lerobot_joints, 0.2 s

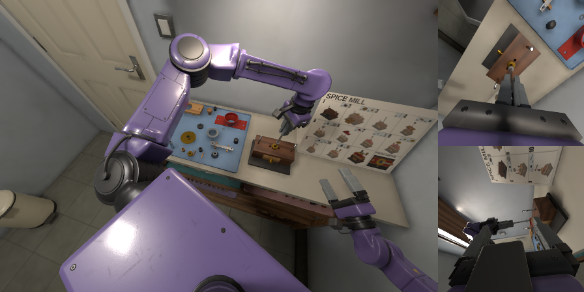R joints 102 71 39 124 96 -41 -93, 490 -147 179, 67 74 0, 0 0 -100, 94. L joints 112 21 65 83 -39 -92 45, 547 75 198, 0 0 -100, 60 80 0, 7. Torso joints 811. Base. Head 40 58. Camera 103 44 662, 41 34 -85, 64 -77 0
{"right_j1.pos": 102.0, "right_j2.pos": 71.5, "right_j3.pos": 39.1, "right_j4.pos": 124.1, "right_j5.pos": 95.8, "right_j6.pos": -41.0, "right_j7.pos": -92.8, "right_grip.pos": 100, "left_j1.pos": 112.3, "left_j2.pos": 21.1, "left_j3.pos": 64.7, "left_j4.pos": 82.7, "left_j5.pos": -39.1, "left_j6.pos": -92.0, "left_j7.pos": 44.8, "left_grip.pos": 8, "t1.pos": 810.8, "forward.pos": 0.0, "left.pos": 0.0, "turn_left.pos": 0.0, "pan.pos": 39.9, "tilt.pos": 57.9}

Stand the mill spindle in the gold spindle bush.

{"right_j1.pos": 102.0, "right_j2.pos": 71.5, "right_j3.pos": 39.1, "right_j4.pos": 124.1, "right_j5.pos": 95.8, "right_j6.pos": -41.0, "right_j7.pos": -92.8, "right_grip.pos": 100, "left_j1.pos": 112.0, "left_j2.pos": 21.1, "left_j3.pos": 64.6, "left_j4.pos": 82.6, "left_j5.pos": -39.3, "left_j6.pos": -91.7, "left_j7.pos": 44.6, "left_grip.pos": 0, "t1.pos": 810.8, "forward.pos": 0.0, "left.pos": 0.0, "turn_left.pos": 0.0, "pan.pos": 39.9, "tilt.pos": 57.9}
